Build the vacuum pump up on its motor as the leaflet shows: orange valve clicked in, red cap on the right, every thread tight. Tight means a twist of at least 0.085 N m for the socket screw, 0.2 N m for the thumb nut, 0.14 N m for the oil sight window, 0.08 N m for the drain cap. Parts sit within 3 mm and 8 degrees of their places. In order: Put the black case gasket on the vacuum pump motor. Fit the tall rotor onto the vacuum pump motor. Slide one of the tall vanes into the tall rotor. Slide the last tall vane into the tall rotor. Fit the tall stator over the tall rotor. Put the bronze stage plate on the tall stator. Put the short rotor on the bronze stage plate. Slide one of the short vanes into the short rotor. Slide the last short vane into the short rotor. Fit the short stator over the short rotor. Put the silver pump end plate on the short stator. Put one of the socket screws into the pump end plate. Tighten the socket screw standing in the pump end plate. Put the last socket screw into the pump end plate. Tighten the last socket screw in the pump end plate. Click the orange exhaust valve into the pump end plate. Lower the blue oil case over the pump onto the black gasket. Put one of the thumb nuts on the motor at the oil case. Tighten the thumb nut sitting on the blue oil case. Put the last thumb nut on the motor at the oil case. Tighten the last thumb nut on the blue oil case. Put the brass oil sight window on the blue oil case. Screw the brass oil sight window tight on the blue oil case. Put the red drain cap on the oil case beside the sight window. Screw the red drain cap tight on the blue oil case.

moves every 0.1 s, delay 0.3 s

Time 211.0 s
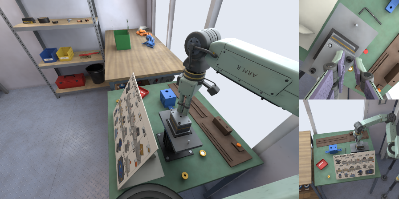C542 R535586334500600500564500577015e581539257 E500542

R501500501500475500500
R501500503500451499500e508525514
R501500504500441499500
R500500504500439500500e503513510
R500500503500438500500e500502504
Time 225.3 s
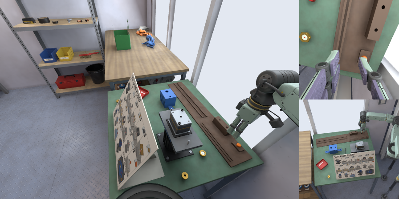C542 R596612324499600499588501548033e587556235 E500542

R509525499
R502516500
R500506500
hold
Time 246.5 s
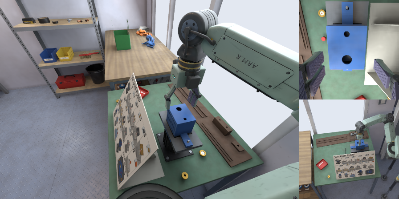C542 R527575332500600500403500474082e581541262 E500542

R492491513
R497497505
hold
hold
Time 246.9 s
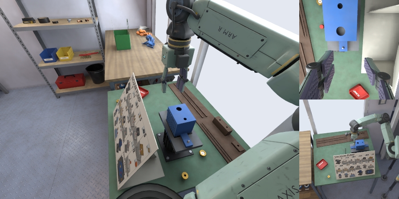C542 R521566343500600500403500474048e574534275 E500542

hold
B498504499
B494511496
B490519493
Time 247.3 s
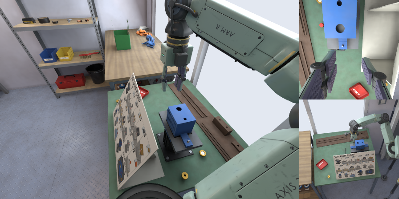C542 R520566344500600500403500474044e573533276 E500542

B486527490
B484533488
B482537486
B480540485
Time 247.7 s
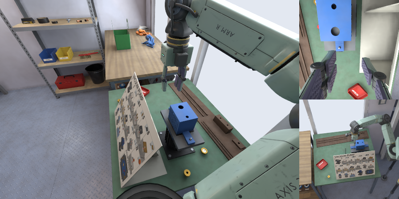C542 R520566344500600500403500474044e574533277 E500542

B480540485
B480539485
B482536486
B484532488
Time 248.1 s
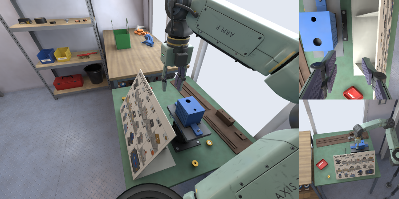C542 R521566344500600500403500474044e575534277 E500542

B488525491
B491518493
B495510496
hold
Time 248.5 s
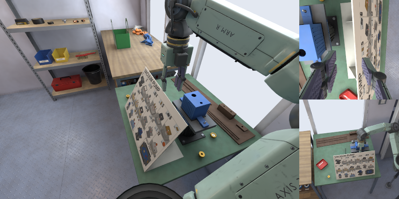C542 R521566344500600501403500474044e574533277 E500542

hold
hold
hold
hold
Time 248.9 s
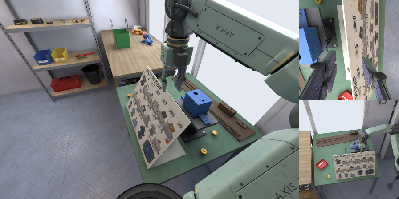C542 R521566344500600501403500474044e573533276 E500542

R491498509500496500500
R481496519500491500500
R470495530500486500500
R465495536500484500500
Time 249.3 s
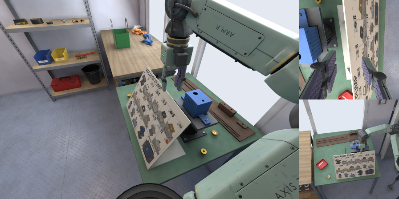C542 R520566344500600500403500474044e573533276 E500542

R462498540500481500500
R463503542501480500500
R464508542501480500500
R466512543501479500500
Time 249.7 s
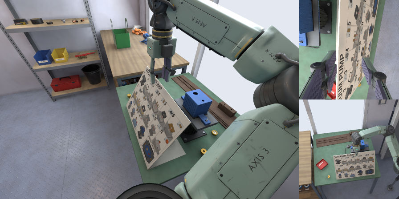C542 R508563357500600499411499455044e565532290 E500542

R468516543501479500500
R469521543501479500500
R470524542501479500500
R472526541502479500500
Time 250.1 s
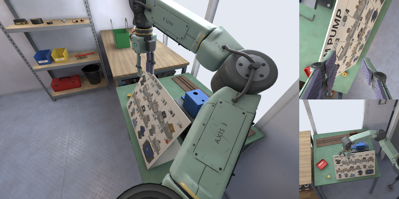C542 R493567375500600499428499431044e550535308 E500542

R473529540502478501500
R473533539501478501500
R475537536501478500500
R476541534501477500500
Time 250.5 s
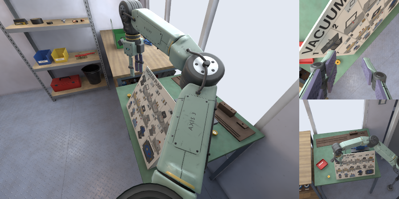C542 R481577392500600499452499412044e534542321 E500542

R478543532502477500500
R480544529502478500500
R482542526502480500500
R485539521501483500500
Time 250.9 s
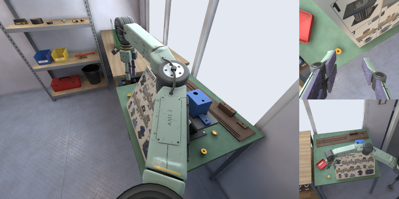C542 R471592406499600498482498402044e517551330 E500542

R491534514501490499500
R496529507501495500500
R500517503
hold
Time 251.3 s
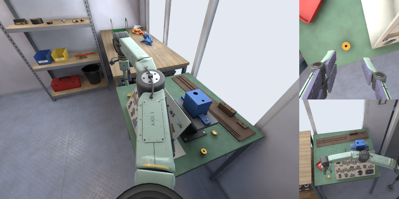C542 R464609415500600499508499400044e501560334 E500542

hold
hold
R500510500
R500518500
R500516500
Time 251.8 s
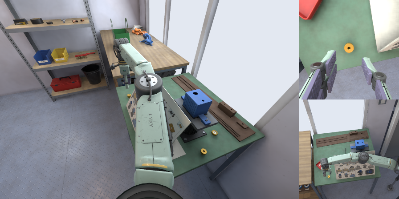C542 R463615417500600500511500401044e500564335 E500542

hold
hold
hold
hold
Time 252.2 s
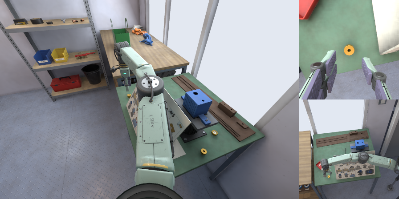C542 R463620416500600500511500401044e501567335 E500542

Re500494499
Re500490498
Re498486498
Re496486498
Re496486497
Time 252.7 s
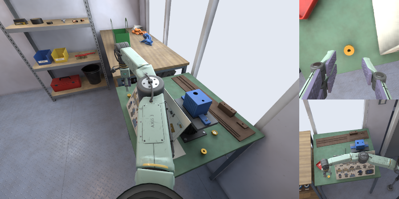C542 R463620416500600500511500401044e501566335 E500542

Re495487497
Re494487497
Re493488497
Re493489497
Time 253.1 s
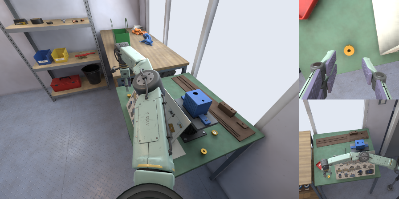C542 R463620417500600500510500401044e500560334 E500542

Re492489497
Re491490497
Re491491497
R500499500
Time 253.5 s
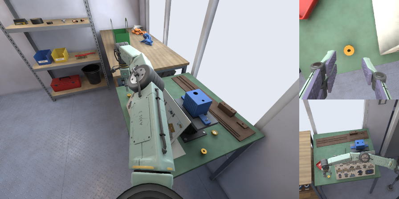C542 R463620416500600500510500401044e497555333 E500542

hold
hold
R501508501
R501516501e505509502
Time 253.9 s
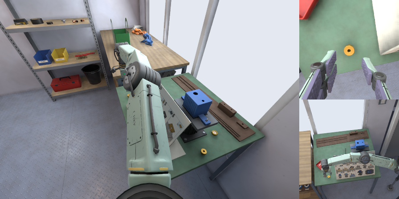C542 R463620416500600500510500401044e494552332 E500542

R501520501e506512503
R501517501501500499500e507510503
R500509501
hold
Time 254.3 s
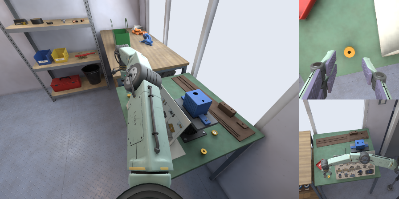C542 R464624417500600500510500401044e495554332 E500542

hold
hold
R500509499
R501518498e508510504
R501522498e510514504
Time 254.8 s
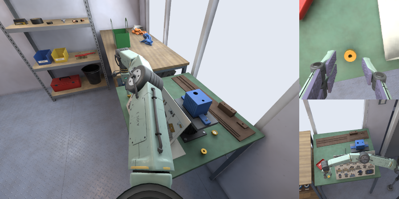C542 R464627417500600501510501401044e497556333 E500542

R500518499e508513503
R499510500500500501500
R500503500
hold
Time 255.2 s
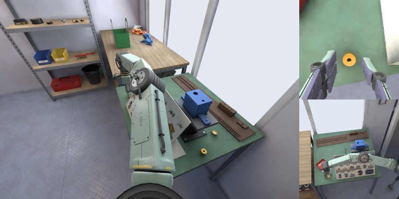C542 R464633416501600500510500401044e499560334 E500542

R500500500500500500460
R500500500500500500460
R500500500500500500460
R500500500500500500461
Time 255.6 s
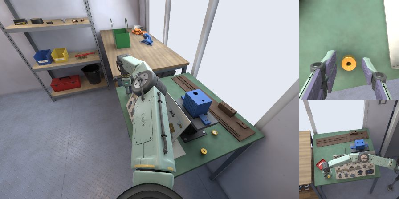C542 R464636416500600500510500401044e500562334 E500542

hold
hold
hold
hold
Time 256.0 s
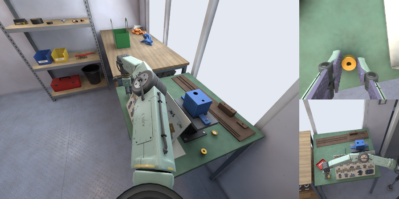C542 R464636416500600500510500401024e500562334 E500542

hold
hold
R500486500
R500471500e501491499
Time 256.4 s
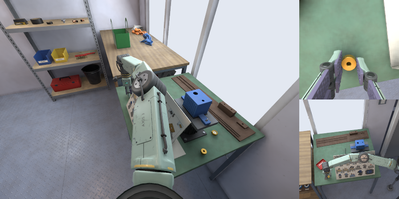C542 R464636416500600500510500401024e500562334 E500542

R503456499500497500500e504485497
R506453497500494500500e504481497
R509448495500490500500
R510447493499488500500
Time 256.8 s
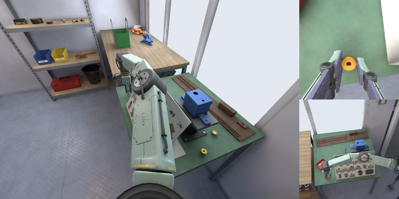C542 R464630416500600501511501401023e500559334 E500542

R511445493499487500500
R511445494499486500500
R512445493500486499500
R513447493500486499500
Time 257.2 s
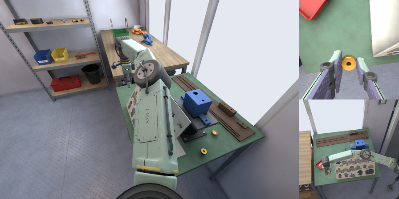C542 R467609415500600501523501403023e503550331 E500542

R518449490500486500500
R522452487499485500500
R531459483499485500500
R538467479499485500500
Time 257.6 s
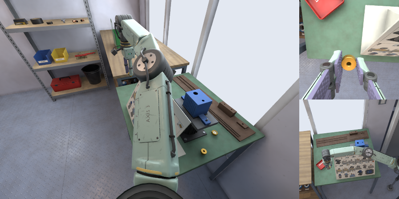C542 R472586412500600501542501409023e503542328 E500542

R545478476500486500500
R547487474500487500500e555486478
R549494473499487500500e557495477
R550499473499488500500e555503479
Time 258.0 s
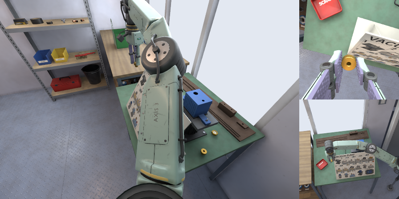C542 R484569405500600500561500421023e512532322 E500542

R551501473499489500500e553510479
R551501472499489500500e550513478
R550500473499489500500
R551501473499489500500
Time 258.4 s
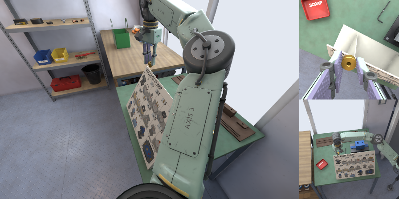C542 R504565394500600501575501434023e535528312 E500542

R548504474499488500500
R544508476499489500500
R535510481499490500500
R525510487499493500500
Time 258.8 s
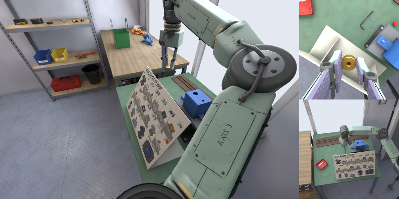C542 R525565383500600501585500447023e554531301 E500542

R518511491500494500500
R515513492500495500500
R514518492500495500500
R512524493500496500500
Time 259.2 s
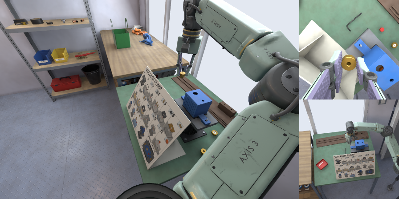C542 R540568375500600500591500459023e564534292 E500542

R508528495500497500500
R505529497
R502528499
R500525500
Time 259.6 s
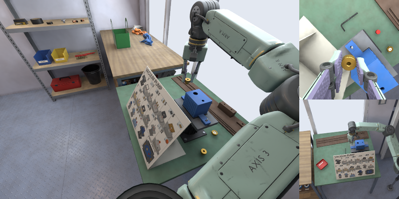C542 R545576371500600500594500466023e570538287 E500542

R499515500e502503499
hold
hold
R500499500
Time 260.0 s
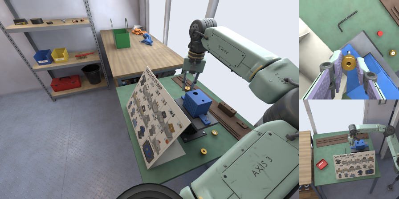C542 R547587371500600500594500467023e574544286 E500542

hold
hold
R500504500
R500508499
R501510499
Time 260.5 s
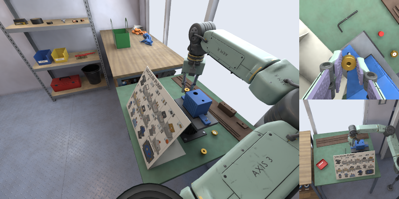C542 R547589371500600500594500467023e574543285 E500542

R501508499
R501508500
R500508500
hold
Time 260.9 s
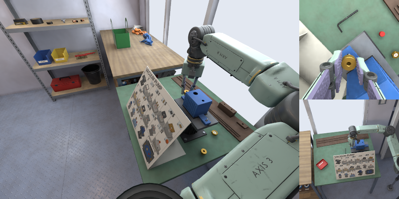C542 R547592371500600500594500467023e574545285 E500542

hold
R500501500
hold
R500501500500513500500
R500501500500535500500
R500501500500552500500
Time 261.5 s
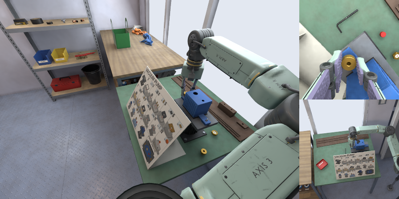C542 R547594371500600500594500467023e575546285 E500542

R500501500500557500500e499498500
R500501500500557500500
R500501500500558500500e500500500
R499501500500559500500e501502501
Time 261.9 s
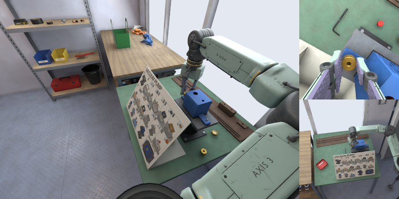C542 R547594371500600500572500431023e574543285 E500542

R499501500500558500500
R499501500500557500500e500501501
R500501500500557500500e500502501
R500501500500558500500
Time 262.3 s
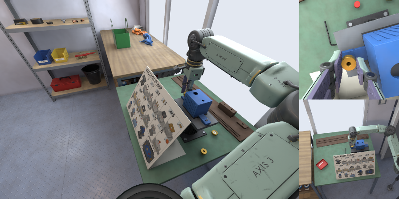C542 R547594370500600500497500400023e574543285 E500542

R500501500500558500500e501503501
R500501500500559500500
R500501500500558500500e500500500
R500501500500559500500e500501501
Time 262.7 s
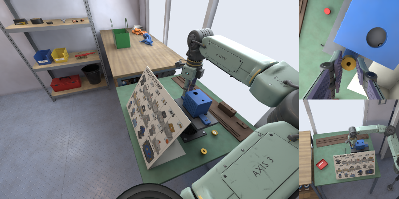C542 R547594370500600500425500434023e574542284 E500542

R500501500500559500500
R500501500500558500500e500500500
R500500500500557500500e501502501
R500500500500558500500
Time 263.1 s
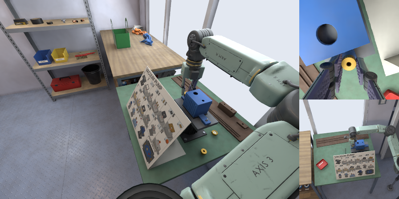C542 R547594370500600500401500512023e574543285 E500542

R500500500500559500500e501502500
R500500500500558500500
R500500500500559500500e501505502
R500500500500559500500e501503500
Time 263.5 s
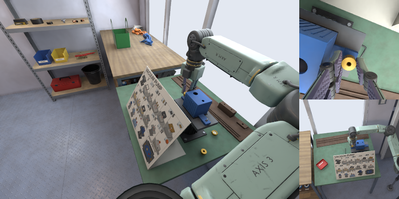C542 R547594370500600500443500582023e574542284 E500542

R500500500500558500500
R500500500500559500500
R500500500500559500500
R500500499500545500500
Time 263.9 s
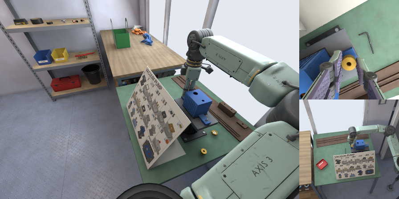C542 R547594371500600500521500598023e574543285 E500542

R500500499500523500500
R500500500500507500510
R500500500500501500507
hold
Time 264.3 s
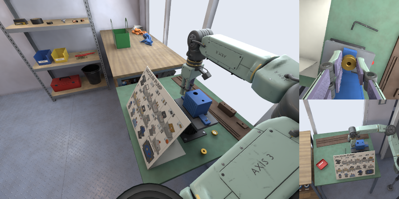C542 R547594371500600500584500554023e572538284 E500542

R500500500500499500500
hold
hold
R500500500500476500500
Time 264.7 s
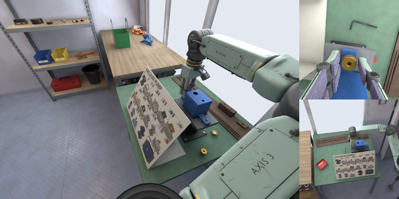C542 R547594371500600500587500549031e572537284 E500542

R500500500500452500500
R500500500500441500500e507518504
R500501500500440500500
R499501500500440500500
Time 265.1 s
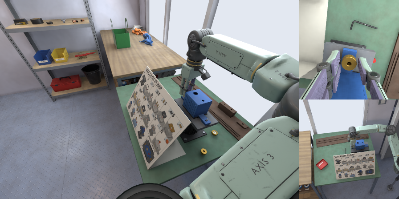C542 R547594371500600500580500560031e572538284 E500542

R499500501500440500500
R500500501500439500500
R500500500500440500500
R500500500500440500500
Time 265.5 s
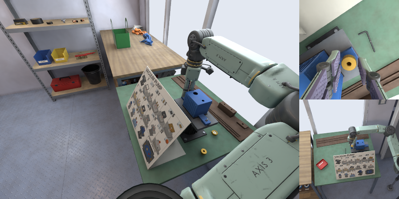C542 R547594371500600500509500600031e575545285 E500542

R499500500500440500500
R500500500500441500500
R500501500500441500500
R500500500500439500500e500500500
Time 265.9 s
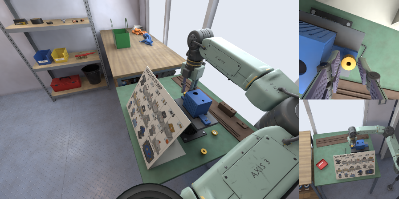C542 R547594371500600500429500570031e576550287 E500542

R500500500500439500500
R500500500500440500500
R500501500500441500500e499496500
R500500500500439500500
